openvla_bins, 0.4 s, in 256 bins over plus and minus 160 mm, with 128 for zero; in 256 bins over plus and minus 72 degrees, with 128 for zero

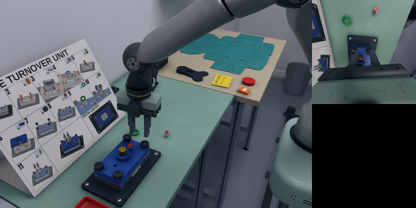R -47 76 820, -2 84 55, 95 19 -26, 33. Base. Camera 1467, 1 -84 -54

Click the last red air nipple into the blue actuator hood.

173 118 182 128 128 128 75 128 128 128
